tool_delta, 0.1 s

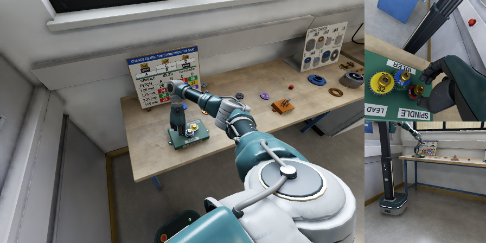R -5 660 423, 1 100 -9, 9 -9 -99, 28, tips 15 25 124, 23 68 126, 6 68 125, -10 40 66, -22 39 60. Base. Head -30 54. Camera 1597, 0 81 58, 100 0 0

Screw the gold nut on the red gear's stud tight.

R500500501500500500498t500502500i500497499m500498500r500500500l500500500 B500500500 E500500
